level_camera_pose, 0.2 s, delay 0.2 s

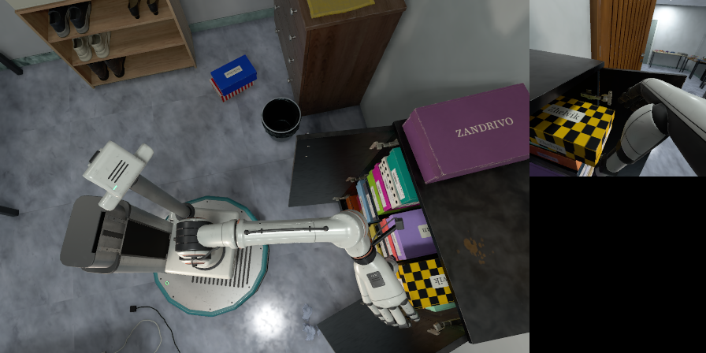R 347 979 -46, 54 83 -10, 16 -22 -96, 136, tips 22 -16 175, 29 149 176, 5 148 177, -18 148 173, -39 145 147. Base. Camera 1987, -5 96 29, 100 5 0
R587745238554583490516478404136t500500500i500500500m500500500r500500500l500500500 B500500500

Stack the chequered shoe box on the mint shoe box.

R582745240572569503511492401111t500515502i501481502m500480500r500480500l500492504
